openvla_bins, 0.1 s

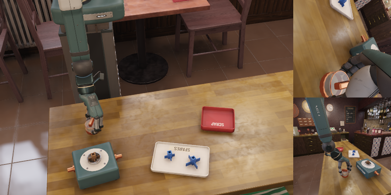R -211 107 1359, -24 73 64, 53 65 -55, 47, tips 15 14 124, 21 78 125, 4 76 125. Camera 1813, -4 -75 -66

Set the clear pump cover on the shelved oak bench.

128 130 130 128 128 128 87 128 128 128 128 128 128 128 128 128
